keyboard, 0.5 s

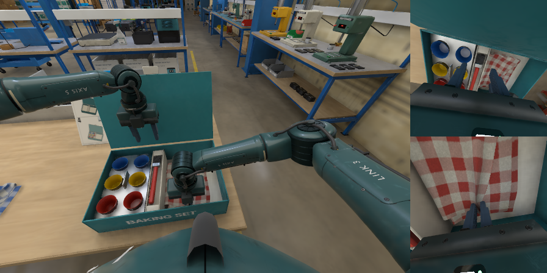R -60 536 241, -2 100 0, 99 2 14, 9. L -204 369 394, 1 100 0, 99 -1 16, 52. Base. Head 0 43. Camera 557, 0 68 73, 100 0 0

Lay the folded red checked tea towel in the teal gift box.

R> a3 x3
